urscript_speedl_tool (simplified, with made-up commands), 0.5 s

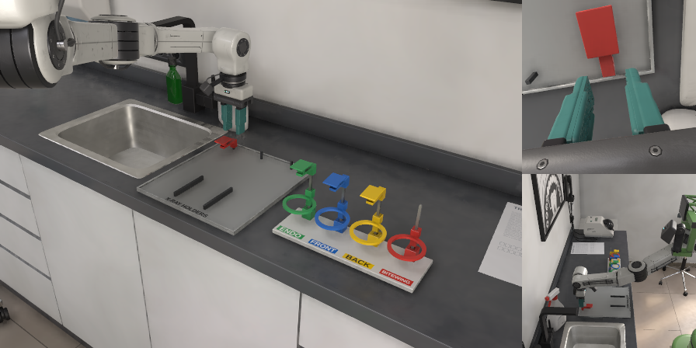R -68 575 1262, 0 100 0, -81 0 59, 33. Base. Camera 647, 0 50 87, 100 -1 0

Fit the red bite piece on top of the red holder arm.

speedl(in_tool([0.000, 0.000, 0.079, 0.00, 0.00, 0.00]), a=5)
rq_move(165)
set_base([0.000, 0.000, 0.000])
